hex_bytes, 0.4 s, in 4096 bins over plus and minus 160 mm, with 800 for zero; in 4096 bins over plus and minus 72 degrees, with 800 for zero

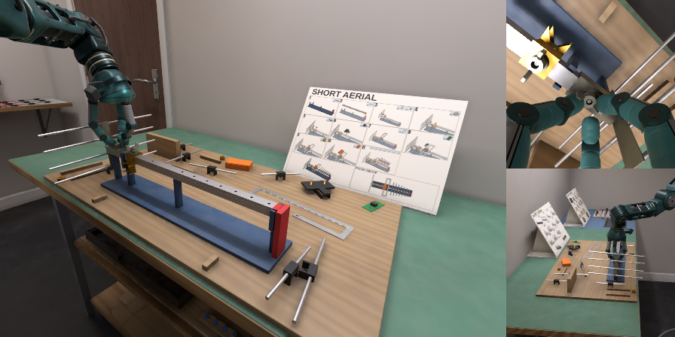R -325 182 595, -2 100 1, -92 -2 38, 15, tips 0 -17 153, 13 8 153, -14 8 152. Base. Camera 315, 2 38 93, 100 -5 0

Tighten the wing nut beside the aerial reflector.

8248107E36FB78C573F028008008007F37FC7F6800800800800800800
